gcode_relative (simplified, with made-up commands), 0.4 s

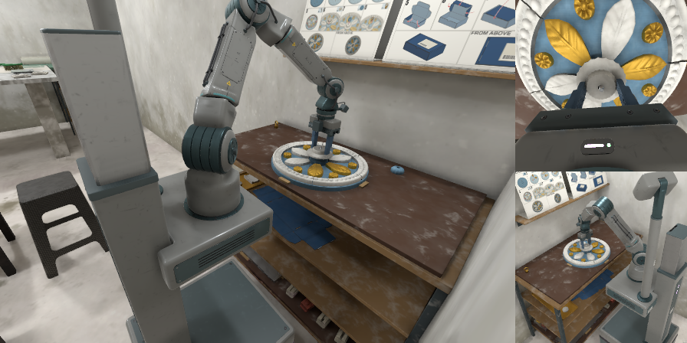R 530 11 89, 0 0 -100, -9 -100 0, 57. Base. Camera -199 -502 458, 55 68 -49, 78 -62 2

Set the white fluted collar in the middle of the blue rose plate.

G91 G1 X-0.1 Y-0.2 Z-18.5 A0.0 B0.0 C0.0 S46.8
